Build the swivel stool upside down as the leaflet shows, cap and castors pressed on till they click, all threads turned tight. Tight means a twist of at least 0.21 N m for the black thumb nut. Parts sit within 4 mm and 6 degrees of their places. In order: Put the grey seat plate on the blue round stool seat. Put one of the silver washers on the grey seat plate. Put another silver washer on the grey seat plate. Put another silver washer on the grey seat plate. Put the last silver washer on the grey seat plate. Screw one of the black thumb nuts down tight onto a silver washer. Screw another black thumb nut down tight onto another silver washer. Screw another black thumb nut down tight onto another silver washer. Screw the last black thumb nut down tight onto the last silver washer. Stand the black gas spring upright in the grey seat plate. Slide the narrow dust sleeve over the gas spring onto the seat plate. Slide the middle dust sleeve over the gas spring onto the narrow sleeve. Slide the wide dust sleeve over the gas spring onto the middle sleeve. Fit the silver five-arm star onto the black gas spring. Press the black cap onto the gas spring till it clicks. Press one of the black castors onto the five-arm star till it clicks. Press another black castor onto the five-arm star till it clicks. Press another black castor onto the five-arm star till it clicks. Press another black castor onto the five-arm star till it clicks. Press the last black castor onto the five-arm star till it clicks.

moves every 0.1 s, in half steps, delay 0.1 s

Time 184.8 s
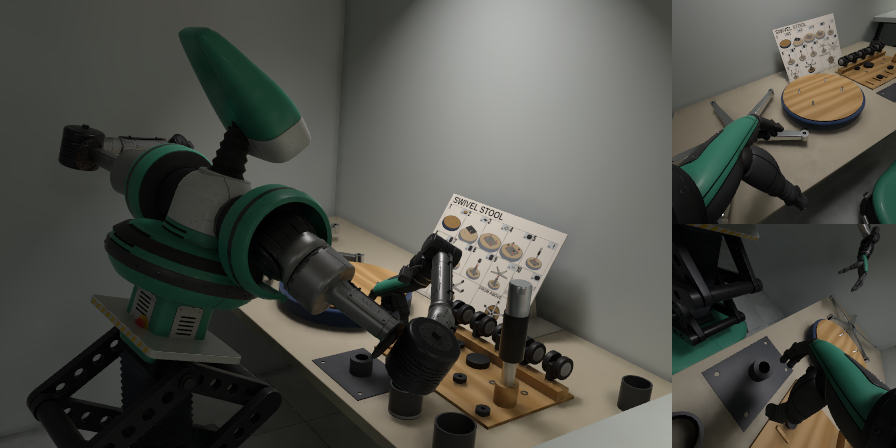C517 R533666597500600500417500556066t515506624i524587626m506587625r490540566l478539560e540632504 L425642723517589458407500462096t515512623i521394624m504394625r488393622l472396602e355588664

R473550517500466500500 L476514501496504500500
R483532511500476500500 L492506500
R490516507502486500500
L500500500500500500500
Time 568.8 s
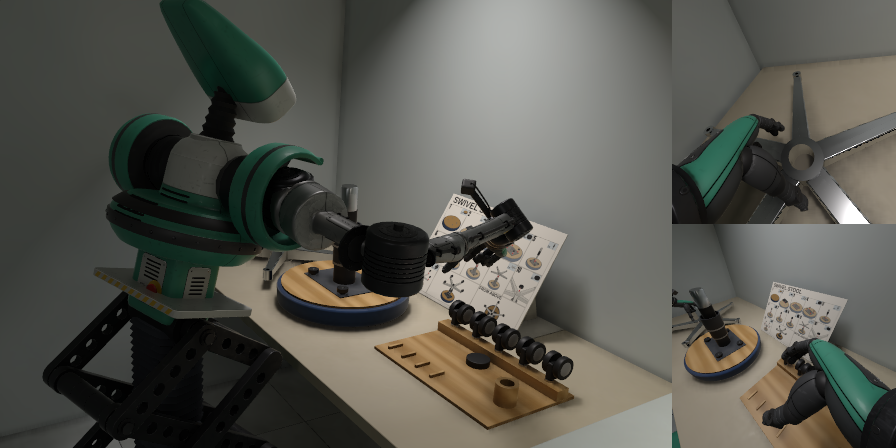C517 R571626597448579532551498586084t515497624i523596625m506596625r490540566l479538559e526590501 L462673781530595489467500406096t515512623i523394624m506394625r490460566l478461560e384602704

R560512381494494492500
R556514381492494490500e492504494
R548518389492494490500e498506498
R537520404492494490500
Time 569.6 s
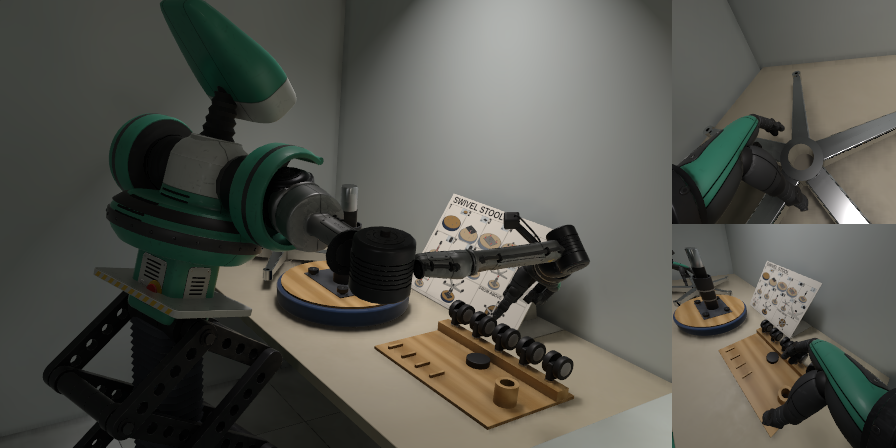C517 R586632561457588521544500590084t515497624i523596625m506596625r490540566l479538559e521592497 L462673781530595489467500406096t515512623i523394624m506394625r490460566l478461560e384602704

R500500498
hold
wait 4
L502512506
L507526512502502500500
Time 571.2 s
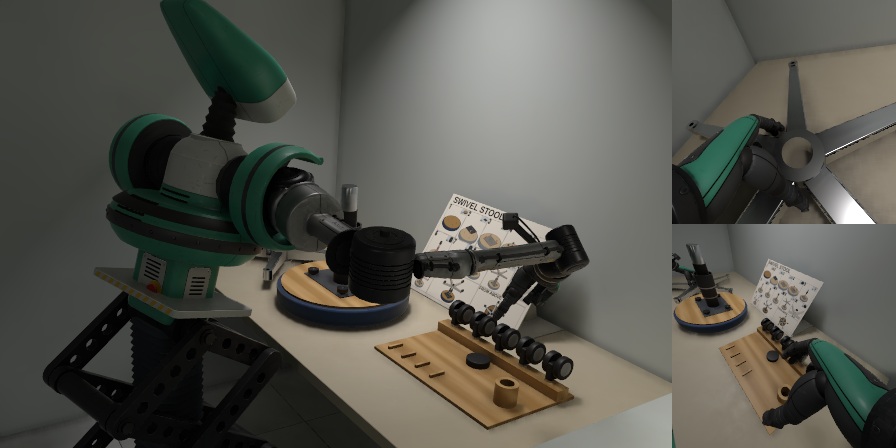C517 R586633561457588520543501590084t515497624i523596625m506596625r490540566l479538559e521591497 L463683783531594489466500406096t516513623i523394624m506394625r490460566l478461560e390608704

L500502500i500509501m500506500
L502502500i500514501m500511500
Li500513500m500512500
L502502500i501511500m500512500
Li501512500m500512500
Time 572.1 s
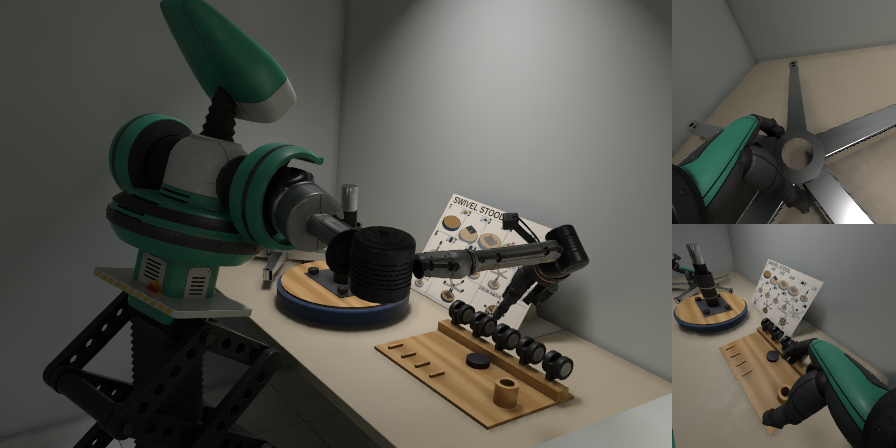C517 R586633561457588520543501590084t515497624i523596625m506596625r490540566l479538559e521591497 L463683783531594489466500406085t517513623i523416625m507409625r490460566l478461559e390608704

L500504500t499448497i500523496m499527494r500500497l501500497
Lt498447495i500527495m498532492r500500497
Lt498448494m498533492r500500497l500500498
Lr500500497l500500498
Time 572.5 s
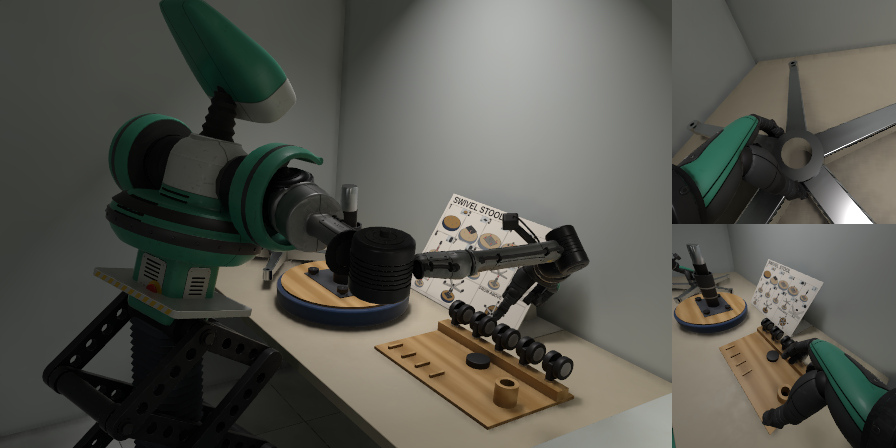C517 R586633560457588520543500590084t515497624i523596625m506596625r490540566l479538559e521591497 L463683783531595489466500406073t518502626i521418625m508410625r490460562l479461556e390608704

hold
L500504500r500499497l500499498
L500498500498496494500
L498490500495492488500
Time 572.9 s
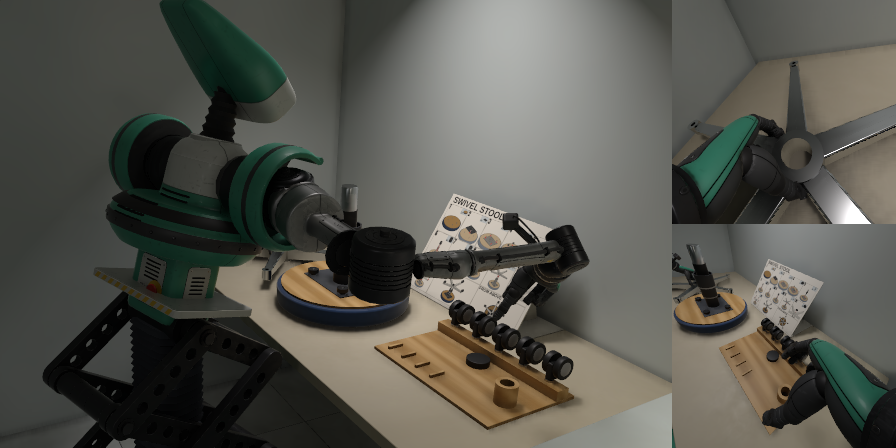C517 R586633560457588520543500590084t515497624i523596625m506596625r490540566l479538559e521591497 L463683783531595489466500406071t517501625i521419625m508411625r491459558l479460553e390608704

L498472500495490486500t499449494r499499499l500499499
L496448500495490486500
L498418502
L502396502502496492500t508448493m497530492r500499499l500499499
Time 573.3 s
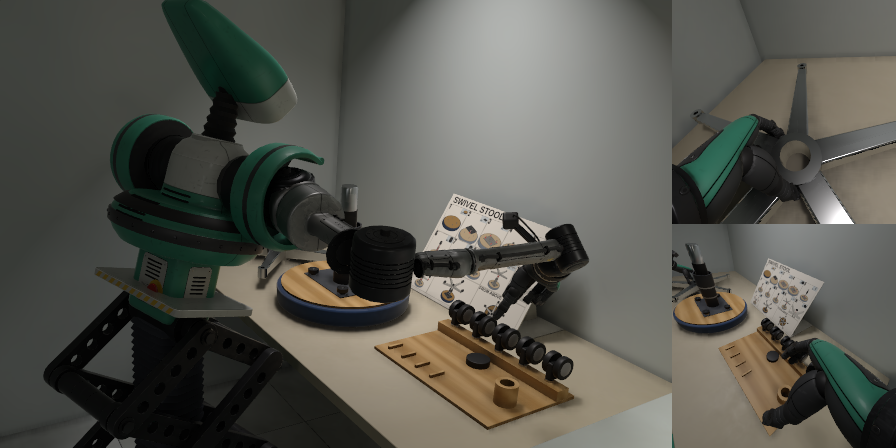C517 R586633562457588520543501590084t515497624i523596625m506596625r490540566l479538559e521592497 L463680783538592488473499404070t507499625i520419625m509410626r490459557l478459552e387607704

L502398500
L500424498
L498454500
Le498492502
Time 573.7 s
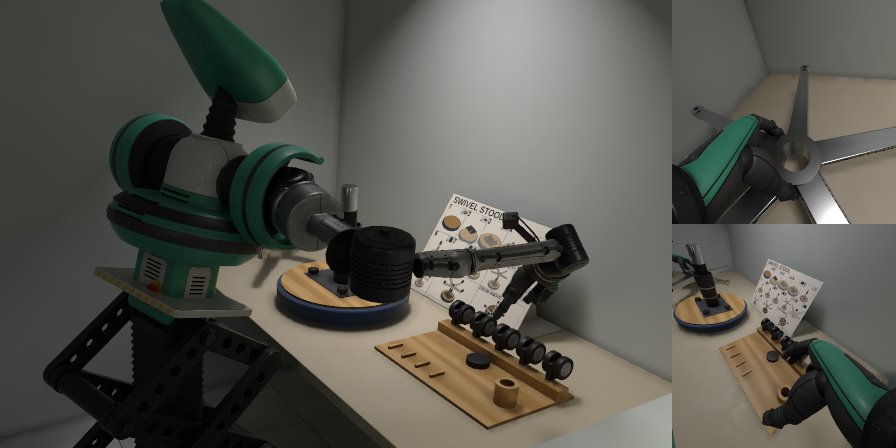C517 R586633561457588520543501590084t515497624i523596625m506596625r490540566l479538559e521591497 L463664784539591490474501403069t506498625i520419626m509410626r490458556l478458551e381601704

hold
hold
hold
hold
hold
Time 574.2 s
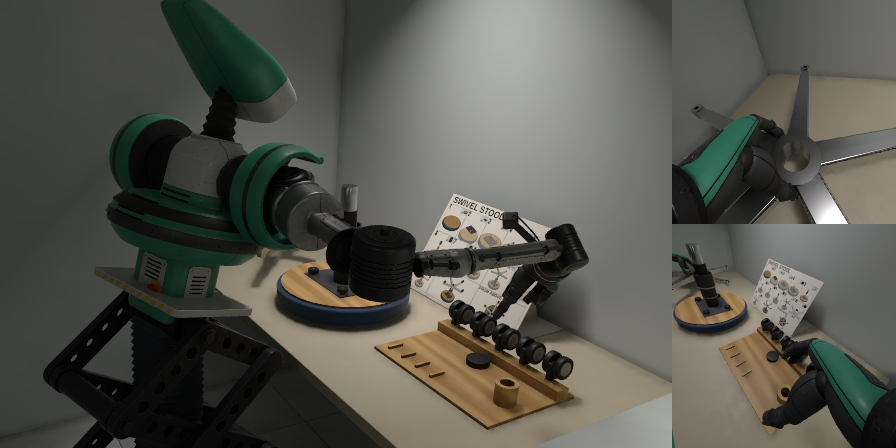C517 R586633561457588520543501590084t515497624i523596625m506596625r490540566l479538559e521591497 L463664784540591490474500403069t505498625i520419626m510410626r490458556l478458551e381600704

hold
L498484494
L498482492
L498480492
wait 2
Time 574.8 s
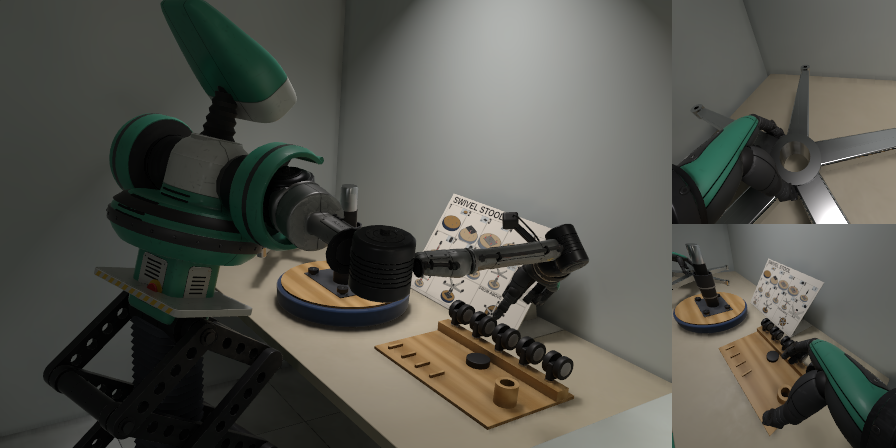C517 R586633561457588520543501590084t515497624i523596625m506596625r490540566l479538559e521591497 L463664783540591490474500403069t505498625i520419626m510410626r490458556l478458551e381600704

hold
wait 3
L505474488
L515458475498502498500
L530434456
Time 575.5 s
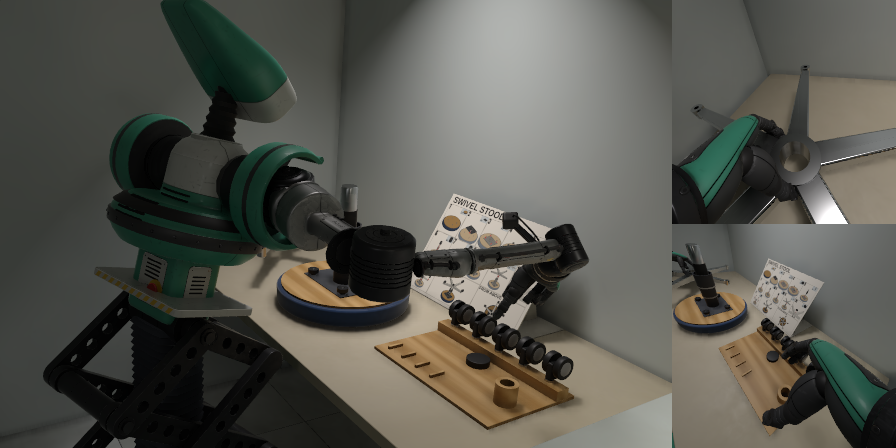C517 R586633561457588520543501590084t515497624i523596625m506596625r490540566l479538559e521591497 L464663782539591490474500403069t505498625i520419626m510410626r490458556l478458551e380600704

L539416442
L551400431
L554392427500502498500e496470504
L556386429498506498500e504470506
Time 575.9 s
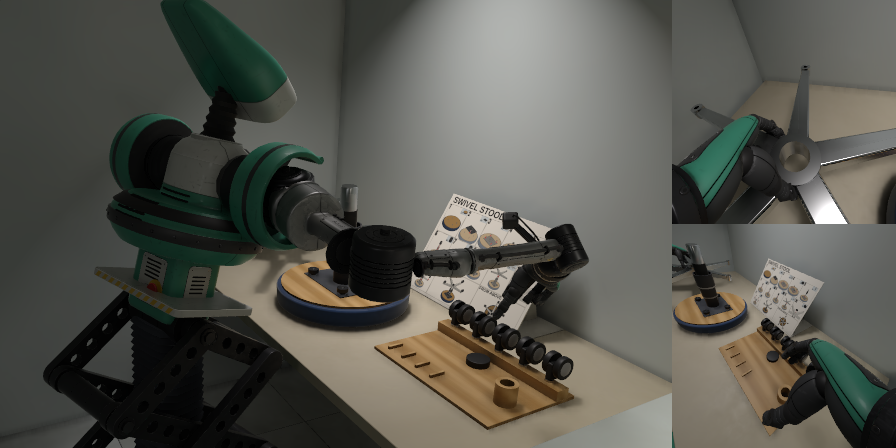C517 R586633561457588520543501590084t515497624i523596625m506596625r490540566l479538559e521591497 L472650772540591489474500404069t505498625i520419626m510410626r490458556l478458551e377596703

L557384431498508498500e512474507
L557382435496512496500e520476509
L557382437496512496500e529476511
L557380439498512498500e539474512
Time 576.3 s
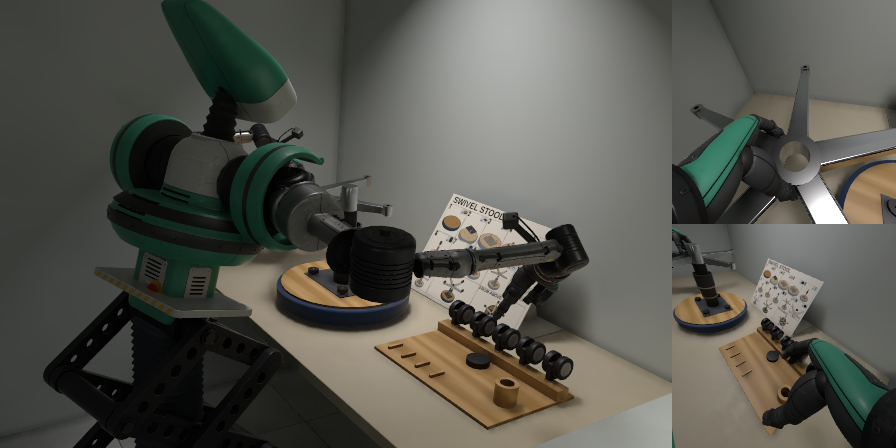C517 R586633561457588520543501590084t515497624i523596625m506596625r490540566l479538559e521592497 L484629758540591487469500405069t505498625i520419626m510410626r490458556l478458551e379590705

L557382433498512498500e539472510
L554390425498512496500e536472508
L550402415496514496500e534474506
L541420410496516496500e530480504
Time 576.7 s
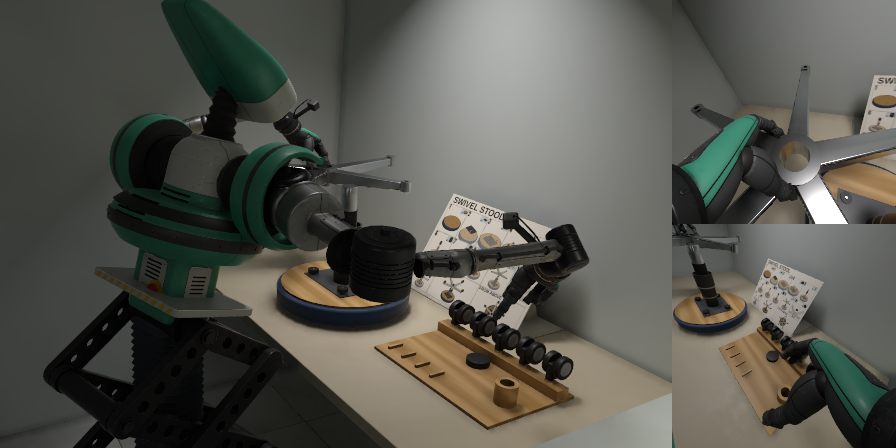C517 R587633561457588520543501590084t515497624i523596625m506596625r490540566l479538559e521591497 L496608744539590482461499408069t505498625i520418626m510410626r490458556l478458551e387585707

L534440412496518496500e520484503
L521462431498514496500e512490501
L510474455498508496500e502494500
L501480480
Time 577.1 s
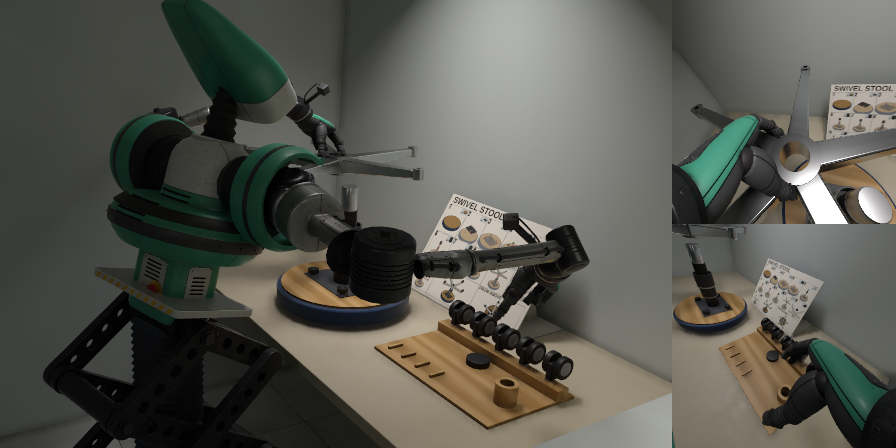C517 R586633561457588520543501590084t515497624i523596625m506596625r490540566l479538559e521592497 L504598727538590476451498413069t505498625i520419626m510410626r490458556l478458551e392582708

hold
hold
hold
L496486498498500498500
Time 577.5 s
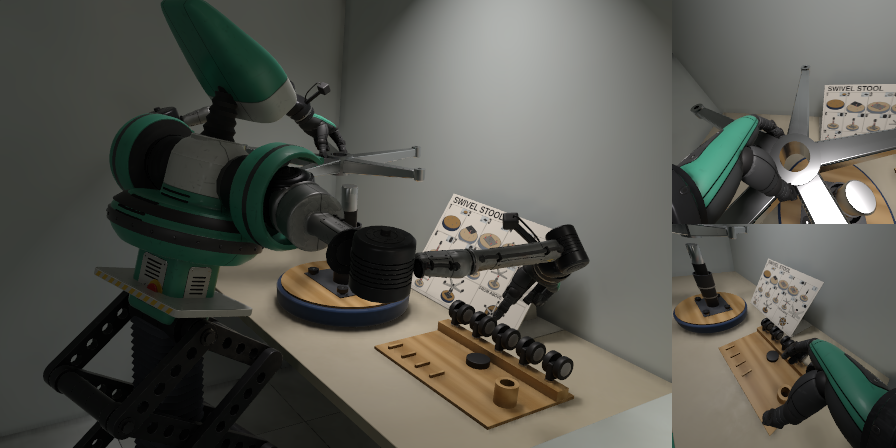C517 R586633561457588520543501590084t515497624i523596625m506596625r490540566l479538559e521591497 L505598724538589476450498414069t505498625i520418626m510410626r490458556l478458551e393582708

hold
hold
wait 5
L494484496
hold
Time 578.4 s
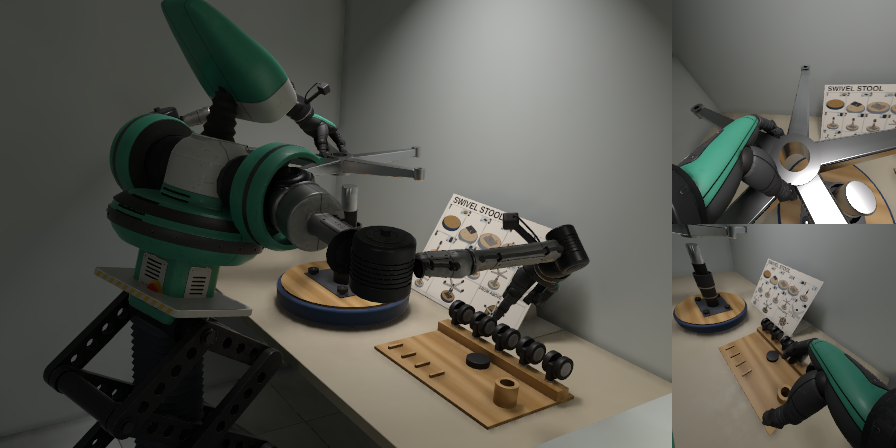C517 R587633561457588520543501590084t515497624i523596625m506596625r490540566l479538559e521591497 L505598724538589475450497414069t505498625i520418626m510410626r490458556l478458551e392582708

L494484498
L496484498498500498500
hold
L498486494
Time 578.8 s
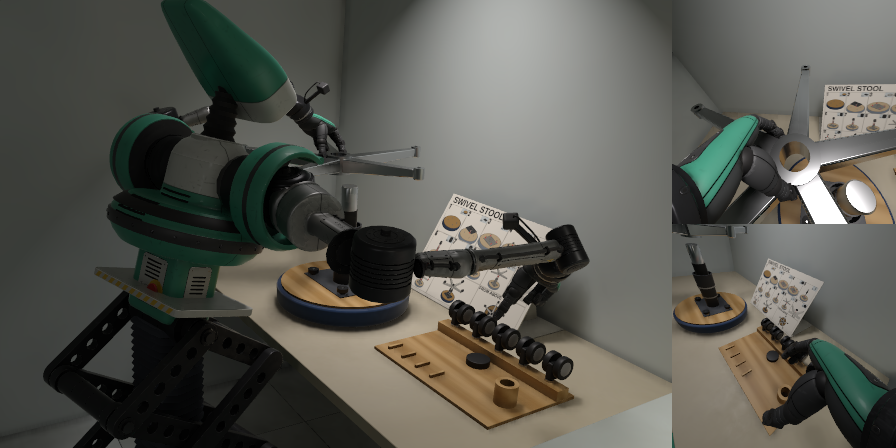C517 R587633561457588520543501590084t515497624i523596625m506596625r490540566l479538559e521591497 L505598725538589475450497414069t505498625i520418626m510410626r490458556l478458551e392582708

L501484480
L506484460
L515484435
L520484419
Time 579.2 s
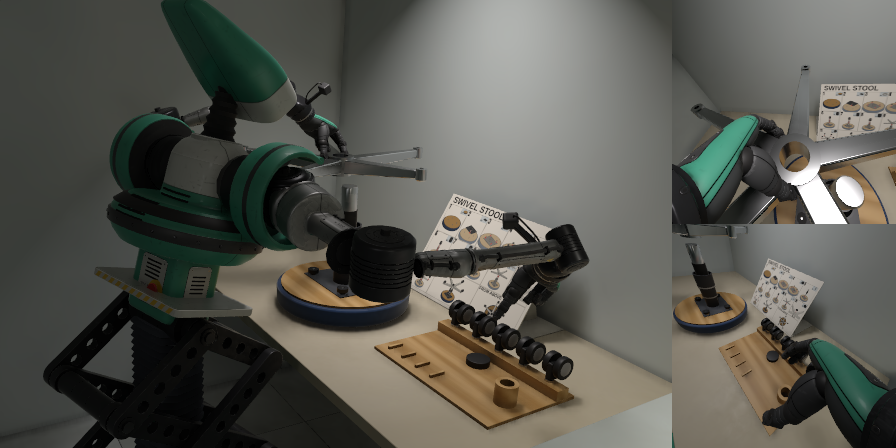C517 R586633561457588520543501590084t515497624i523596625m506596625r490540566l479538559e521591497 L506598719538589475450497414069t505498625i520418626m510410626r490458556l478458551e393582708

L521484411
L520484417e532486500
L513492441e522492501
L504496468e514496499
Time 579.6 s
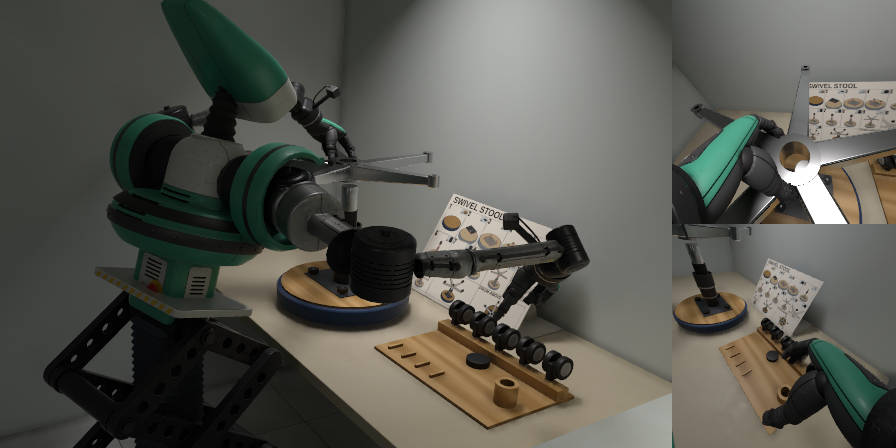C517 R587633561457588520543501590084t515497624i523596625m506596625r490540566l479538559e521591497 L512597702538589475450497414069t505498625i520419626m510410626r490458556l478458551e399581708

L497498488498498500500e504498500
Le500496500
hold
hold
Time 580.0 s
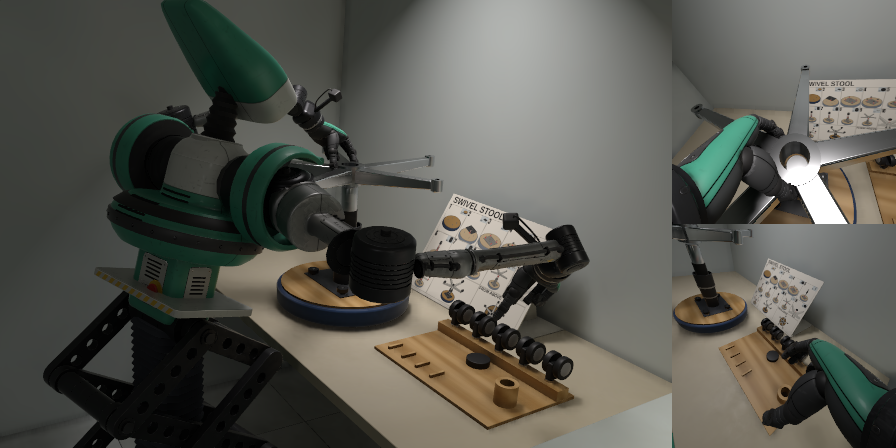C517 R586633561457588520543501590084t515497624i523596625m506596625r490540566l479538559e521592497 L512599700538589475451497413069t505498625i520418626m510410626r490458556l478458551e401580708

hold
hold
hold
L496488500
L496486500500500498500
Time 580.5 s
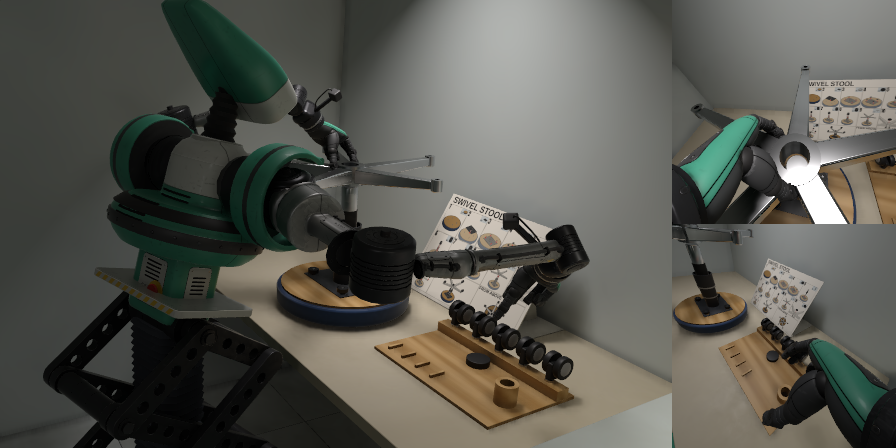C517 R587633561457588520543501590084t515497624i523596625m506596625r490540566l479538559e521592497 L512599700538589475450497413069t505498625i520418626m510410626r490458556l478458551e401580708

hold
L496486498
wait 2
L496488498
L496490496
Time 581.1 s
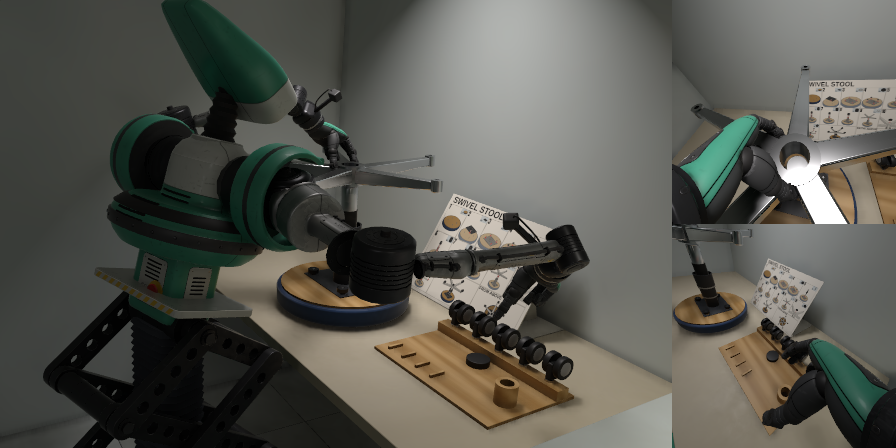C517 R587633561457588520543501590084t515497624i523596625m506596625r490540566l479538559e521592497 L512599700538589475450497413069t505498625i520418626m510410626r490458556l478458551e400580708

L496494496
L496498498
L496500498
L496498498
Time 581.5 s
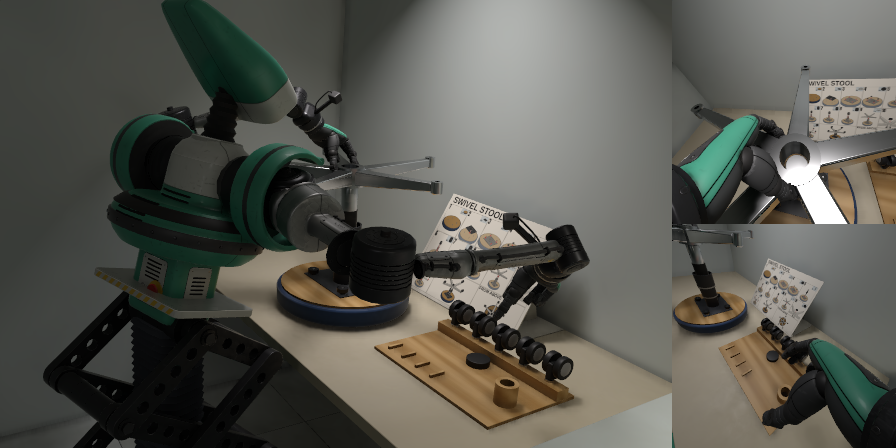C517 R587633561457588520543501590084t515497624i523596625m506596625r490540566l479538559e521592497 L512601700538589475450497413069t505498625i520418626m510410626r490458556l478458551e400581708

L496496498
L496498498
L494498498
L494498498
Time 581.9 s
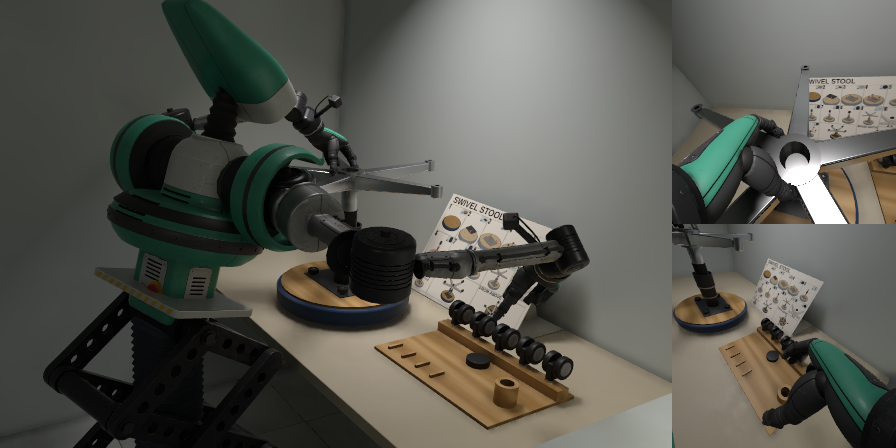C517 R587633561457588520543501590084t515497624i523596625m506596625r490540566l479538559e521592497 L512603700538589475450497413069t505498625i520418626m510410626r490458556l478458551e400582708

L496498498
L496498498
L496498498
L496498498
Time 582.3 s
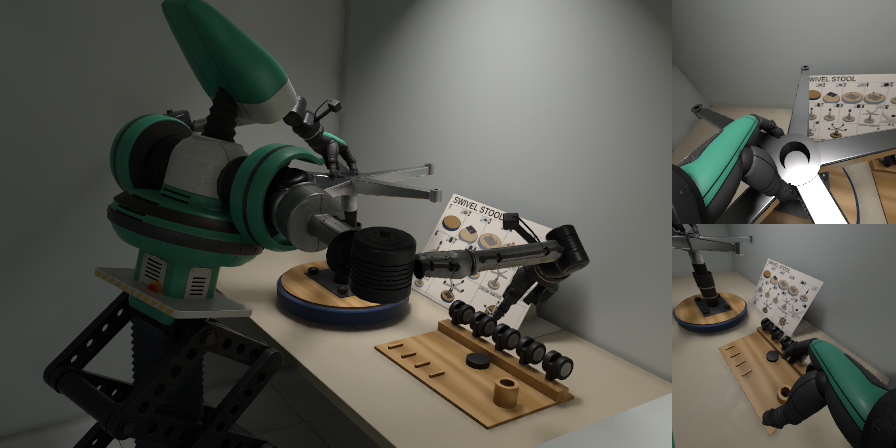C517 R587633561457588520543501590084t515497624i523596625m506596625r490540566l479538559e521592497 L512606700538589475450497413069t505498625i520418626m510410626r490458556l478458551e400583708

L496498498
L496498498
L496498498
L496498498
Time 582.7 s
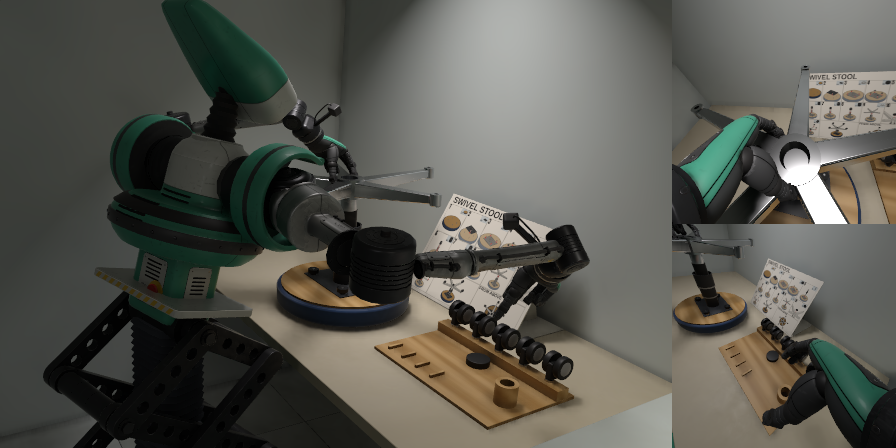C517 R587633561457588520543501590084t515497624i523596625m506596625r490540566l479538559e521592497 L512608700538589475450497413069t505498625i520418626m510410626r490458556l478458551e399584708

L494498498e498496498
L494498498e498496498
L496496498e496498500
L496498498e498502500
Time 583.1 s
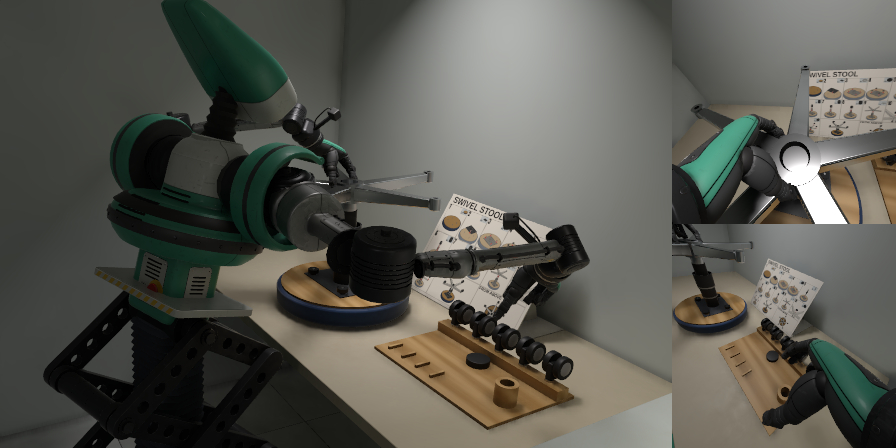C517 R587633561457588520543501590084t515497624i523596625m506596625r490540566l479538559e521591497 L512610700538589476450498413069t505498625i520418626m510410626r490458556l478458551e399585708

L496498498e498502500
L496496498e500500498
L494498498e500502498
L496496498e496502500
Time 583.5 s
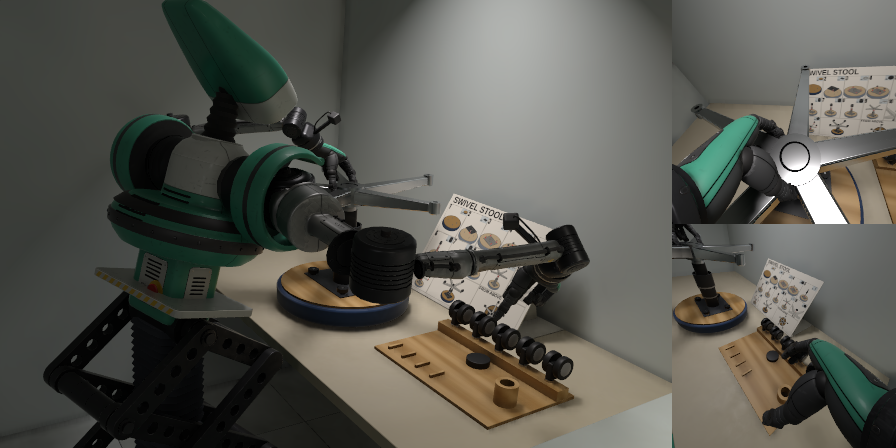C517 R587633561457588520543501590084t515497624i523596625m506596625r490540566l479538559e521592497 L512613700538589475450497413069t505498625i520418626m510410626r490458556l478458551e399586708

L494500498e498502500
L496498498e498500500
L496496498e500498498
L496498498e500500498
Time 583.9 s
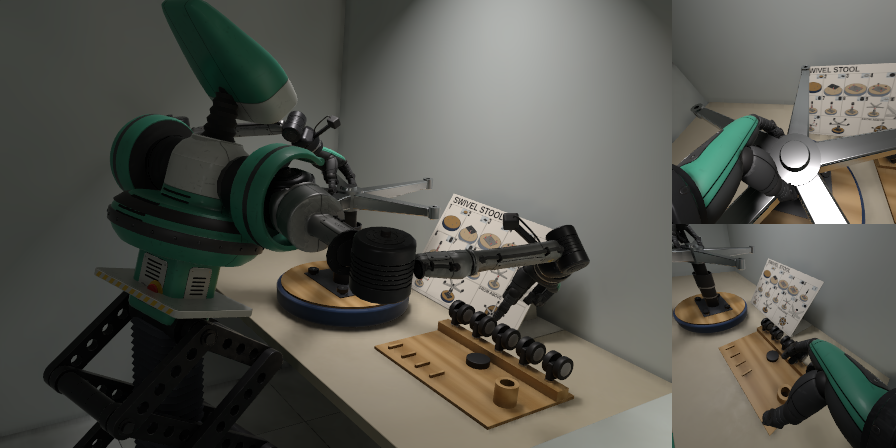C517 R587633561457588520543501590084t515497624i523596625m506596625r490540566l479538559e521592497 L512615700538589475450497413069t505498625i520418626m510410626r490458556l478458551e398587708

L494498498e500500498
L494500498e498502500
L496504498e498504500
L498488500
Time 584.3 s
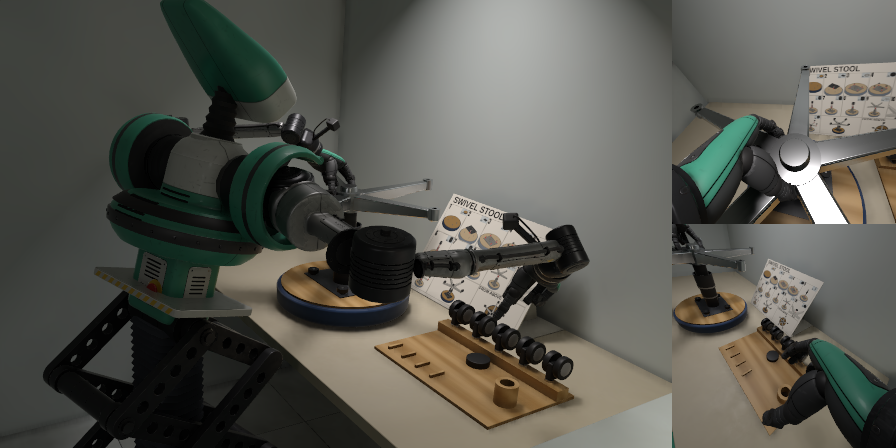C517 R586633561457588520543501590084t515497624i523596625m506596625r490540566l479538559e521591497 L512616700539589476451498413069t505498625i521418626m510410626r490458556l478458551e398587708

L498488498
hold
hold
hold
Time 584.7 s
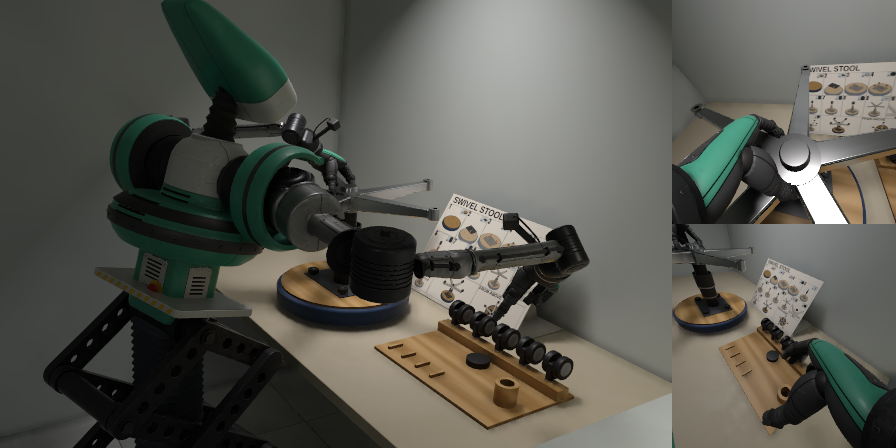C517 R587633561457588520543501590084t515497624i523596625m506596625r490540566l479538559e521592497 L512616700538589476450498413069t505498625i521418626m510410626r490458556l478458551e398587708

R498498498
L498498498500500500500t510454495i500524495m496527494r500499500
L498500496t504479501i501511499m498513499
Lt500501500i500499500m500500501r500501500
Lm500499500r500501500
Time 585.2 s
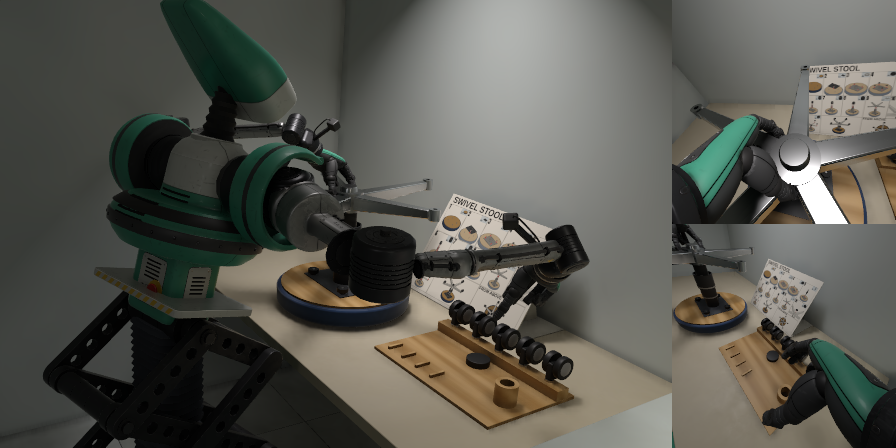C517 R586633561457588520543501590084t515497624i523596625m506596625r490540566l479538559e521591497 L512616700539589477451499413070t505499624i520418625m510409626r490457556l478458551e398587708

Lt501501500i500498500m500499499
L498498500t501501500i500499500m500499499
Lt501503500i500497500m500497500
Lt506508499i501487500m498492500r500500503l500502504
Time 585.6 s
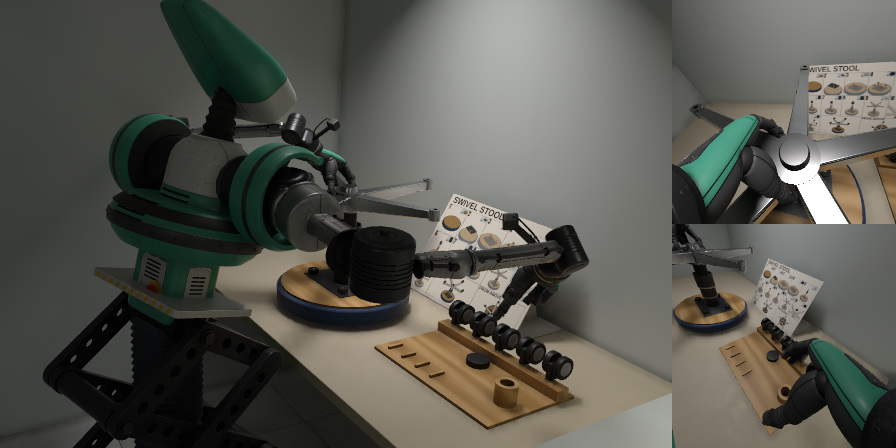C517 R586633561457588520543501590084t515497624i523596625m506596625r490540566l479538559e521591497 L512616699538589476450498413076t504502624i521415625m510406626r490458556l478458551e398587708

L500496500t510510499i502485500m497492500r500501503l500501503
L500486500t512510498i503487499m497496499r500501507l501502505
L500470500t511508498i502496499m498500499r500501505l500500503
L498456500t509505499i501500500m499501500l500500503
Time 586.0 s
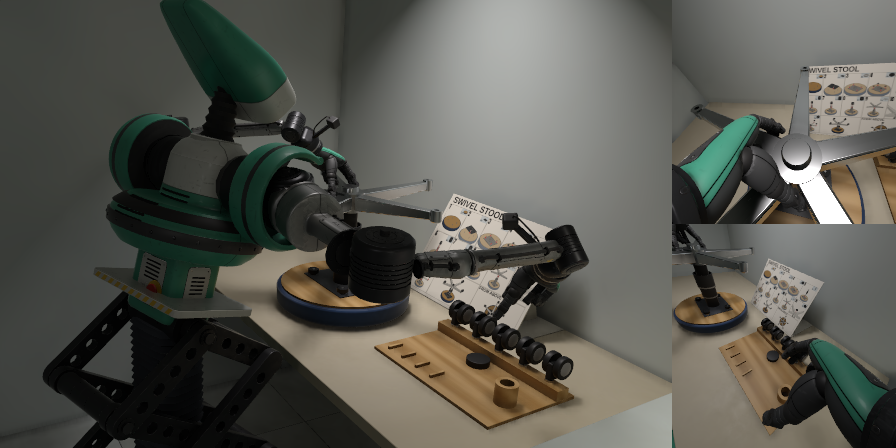C517 R586633561457588520543501590084t515497624i523596625m506596625r490540566l479538559e521592497 L512614700538589476450498413096t513513622i523399625m507398625r490459562l478460555e398587708

L494446500t507502499r500500502l500500502
L478442505500506500500t498497501r500500502
L458438510500512500500t495494502r500500502l501500501e458478496
L429438520500520498500t495493502l501500501e425480490
